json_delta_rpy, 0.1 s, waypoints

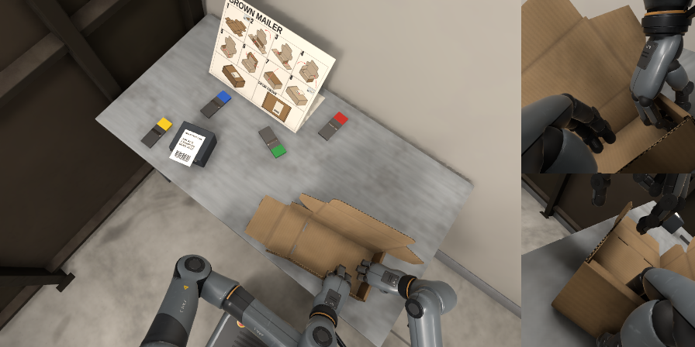R 517 -145 820, 1 0 -100, 0 100 0, 3, tips 16 43 121, 25 63 123, 6 63 122, -14 64 120. L 442 -41 905, 22 1 -98, -98 1 -22, 50, tips 16 -13 124, 27 -80 125, 6 -79 125, -13 -41 64. Base. Camera 360 163 1827, 28 14 -95, 49 -87 1

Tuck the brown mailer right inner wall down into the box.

{"right": {"position": {"x": -0.2, "y": 2.6, "z": -9.1}, "rotation": {"roll": -0.3, "pitch": 0.8, "yaw": 0.5}, "grip": 0.00, "thumb": {"thumb_x": 5.2, "thumb_y": 29.4, "thumb_z": -17.3}, "index": {"index_x": -1.0, "index_y": -16.3, "index_z": -6.1}, "middle": {"middle_x": 0.0, "middle_y": -7.7, "middle_z": -2.3}, "ring": {"ring_x": 0.0, "ring_y": -3.0, "ring_z": 0.0}}, "left": {"position": {"x": -4.7, "y": -33.4, "z": 4.1}, "rotation": {"roll": -0.4, "pitch": -10.7, "yaw": 1.1}, "grip": 0.54, "thumb": {"thumb_x": 0.1, "thumb_y": 1.6, "thumb_z": 0.3}, "index": {"index_x": -0.4, "index_y": -1.4, "index_z": 0.1}, "middle": {"middle_x": 0.0, "middle_y": -1.2, "middle_z": 0.0}, "ring": {"ring_x": -0.2, "ring_y": 0.1, "ring_z": 1.6}}, "base": {"forward": 0.1, "left": 0.0, "turn_left": 0.0}}
